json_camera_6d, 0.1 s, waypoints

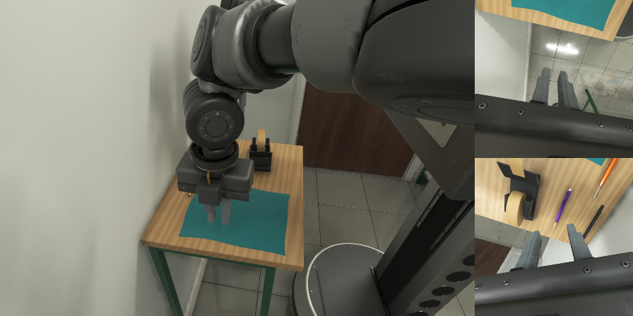R -11 -139 813, 0 77 64, -92 26 -31, 41. L -33 101 479, 0 77 64, 98 13 -16, 14. Base. Camera 589, 0 -77 -63
{"right": {"position": [-0.011, -0.139, 0.813], "rotation": [0.402, 0.584, -0.706, -0.916, 0.258, -0.308], "gripper": 0.041}, "left": {"position": [-0.033, 0.101, 0.479], "rotation": [0.203, -0.622, 0.756, 0.979, 0.128, -0.157], "gripper": 0.014}, "base": [0.000, 0.000, 0.000]}

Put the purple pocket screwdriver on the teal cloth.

{"right": {"position": [-0.021, -0.127, 0.827], "rotation": [0.151, 0.631, -0.761, -0.989, 0.099, -0.114], "gripper": 0.041}, "left": {"position": [-0.033, 0.100, 0.479], "rotation": [0.194, -0.624, 0.757, 0.981, 0.121, -0.152], "gripper": 0.014}, "base": [0.000, 0.000, 0.001]}
